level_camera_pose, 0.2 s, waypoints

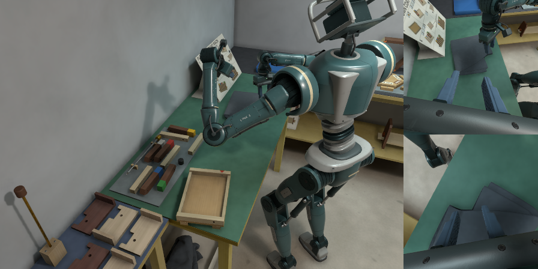R 303 848 1429, 7 98 -18, -93 0 -37, 40. L 90 619 1258, 37 67 65, 76 19 -62, 42. Base. Camera 989, -2 60 80, 100 3 0
R576712607507598482407500463040 L523655564537567565576519438042 B500500500

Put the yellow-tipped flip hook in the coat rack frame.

L515666566539571559571518432039
